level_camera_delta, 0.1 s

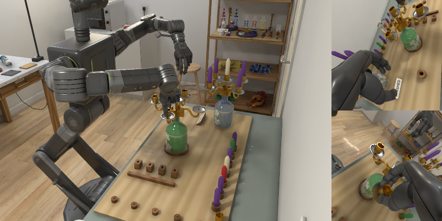R -6 543 1000, 0 100 7, 10 -7 99, 18, tips 15 29 124, 25 60 125, 6 65 125, -10 42 56, -22 41 51. L 66 514 1371, 0 100 0, -32 0 95, 45, tips 15 -16 124, 24 -76 125, 6 -77 125, -10 -40 66, -22 -39 59. Base. Camera 1571, -1 48 88, 100 2 0

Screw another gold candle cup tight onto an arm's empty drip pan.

R498501501501554502485t501516495i498493498m500490496r500499501l500500500 L499500500500500500499t500500500i500500500m500500500r500500499l501500500 B500500500
